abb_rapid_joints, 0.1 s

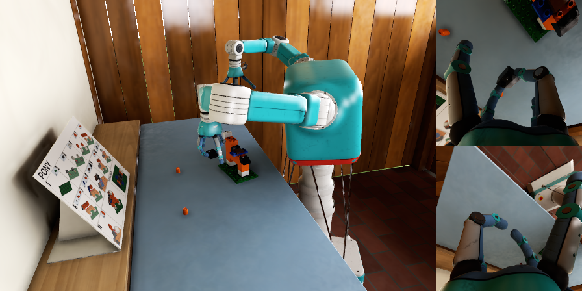R joints 81 88 -59 120 105 -95 -55, 396 -345 200, 1 0 -100, -29 96 -1, 11, tips 0 -13 111, 96 0 108, 0 12 111, -92 0 112. L joints 101 73 -88 125 -78 77 -71, 389 237 142, 1 0 -100, -78 -62 0, 26, tips 0 20 121, 76 0 121, 0 -19 122, -76 0 122. Torso joints 305. Base. Camera 126 1216 651, 21 -88 -43, -98 -21 -5
T_ROB_R: MoveAbsJ [81.0,87.9,-58.5,119.5,105.4,-94.5,-54.9], vmax, fine, tool0;
T_ROB_R: g_MoveTo 11.4;
T_ROB_R: Set_thumb [0.0,-12.5,111.1];
T_ROB_R: Set_index [96.0,0.0,108.4];
T_ROB_R: Set_middle [0.0,12.3,110.7];
T_ROB_R: Set_ring [-91.7,0.0,112.4];
T_ROB_L: MoveAbsJ [101.1,73.1,-87.8,125.2,-78.1,77.5,-70.7], vmax, fine, tool0;
T_ROB_L: g_MoveTo 25.5;
T_ROB_L: Set_thumb [0.0,19.8,121.4];
T_ROB_L: Set_index [76.4,0.0,121.1];
T_ROB_L: Set_middle [0.0,-19.1,121.7];
T_ROB_L: Set_ring [-75.9,0.0,121.8];
Set_torso [304.7];
Set_base [0.0,0.0,0.0];

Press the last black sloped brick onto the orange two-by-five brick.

T_ROB_R: g_MoveTo 11.7;
T_ROB_R: Set_index [96.3,0.0,108.2];
T_ROB_R: Set_middle [0.0,12.5,110.9];
T_ROB_R: Set_ring [-95.2,0.0,109.1];
T_ROB_L: MoveAbsJ [105.5,64.7,-86.9,126.7,-76.0,76.8,-62.2], vmax, fine, tool0;
T_ROB_L: g_MoveTo 10.7;
T_ROB_L: Set_thumb [0.0,-1.6,108.5];
T_ROB_L: Set_index [76.1,0.0,121.3];
T_ROB_L: Set_middle [0.0,11.2,101.5];
T_ROB_L: Set_ring [-75.6,0.0,121.9];
